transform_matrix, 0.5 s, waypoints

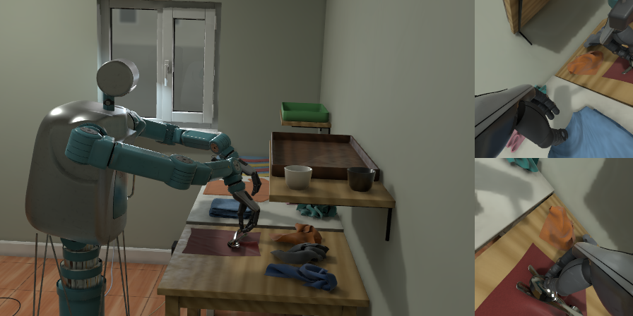R 574 59 36, -21 -12 -97, 96 -21 -18, 0, tips 15 40 124, 21 51 126, 4 51 125. L 576 311 102, 10 -2 -99, -97 22 -11, 31, tips 15 -23 124, 21 -70 126, 4 -70 126. Base. Camera 613 -1930 710, -4 98 -21, 100 4 4
right matrix: 0.182 0.962 -0.205 0.574 0.971 -0.208 -0.116 0.059 -0.154 -0.178 -0.972 0.036; gripper: 0.000; thumb: 0.015 0.040 0.124; index: 0.021 0.051 0.126; middle: 0.004 0.051 0.125
left matrix: -0.221 -0.970 0.103 0.576 -0.975 0.220 -0.023 0.311 0.000 -0.106 -0.994 0.102; gripper: 0.031; thumb: 0.015 -0.023 0.124; index: 0.021 -0.070 0.126; middle: 0.004 -0.070 0.126
base: 0.000 0.000 0.000

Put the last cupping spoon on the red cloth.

right matrix: 0.182 0.962 -0.204 0.575 0.971 -0.209 -0.116 0.059 -0.154 -0.177 -0.972 0.033; thumb: 0.017 0.052 0.120; index: 0.020 0.043 0.122; middle: 0.004 0.046 0.123
left matrix: -0.221 -0.970 0.103 0.576 -0.975 0.220 -0.024 0.311 0.000 -0.106 -0.994 0.102; gripper: 0.032; thumb: 0.015 -0.023 0.125
